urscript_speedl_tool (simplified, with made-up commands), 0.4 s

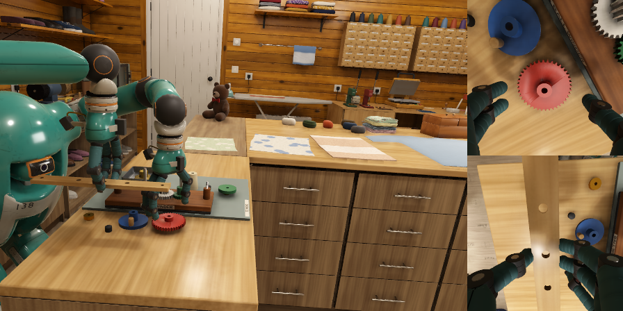R -250 263 652, 0 100 0, 2 0 100, 25, tips 0 -20 145, 12 21 146, -12 22 146. L -135 359 754, 0 100 0, 60 0 80, 89, tips 0 54 145, 12 -53 146, -12 -53 146. Base. Camera 1298, 2 28 96, 100 -6 0

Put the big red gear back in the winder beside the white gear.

right: speedl(in_tool([0.000, 0.000, 0.000, 0.00, 0.00, 0.00]), a=5)
right: rq_move(235)
right: set_thumb([0.000, 0.000, 0.000])
right: set_index([0.000, 0.000, 0.000])
right: set_middle([0.000, 0.000, 0.000])
left: speedl(in_tool([0.002, -0.001, 0.086, 0.00, 0.00, 0.00]), a=5)
left: rq_move(74)
left: set_thumb([0.000, 0.000, 0.000])
left: set_index([0.000, 0.000, 0.000])
left: set_middle([0.000, 0.000, 0.000])
set_base([0.000, 0.000, 0.000])
